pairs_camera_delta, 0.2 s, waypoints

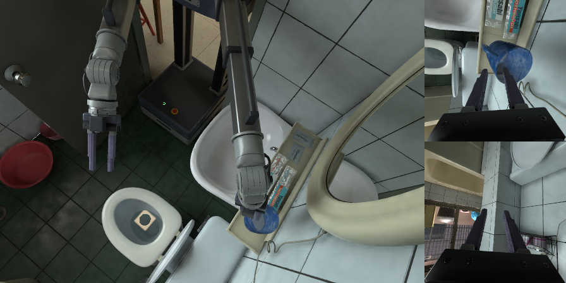R -292 65 632, -11 98 19, 99 9 9, 35. L 117 222 728, 11 57 82, 93 23 -29, 32. Camera 1798, 12 -37 -92

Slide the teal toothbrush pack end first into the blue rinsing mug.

R: position x=+0 y=+0 z=+0 rotation rx=+0.3 ry=+0.1 rz=+0.0 | L: position x=+13 y=-16 z=-19 rotation rx=-9.9 ry=+12.3 rz=+1.5 grip=+18
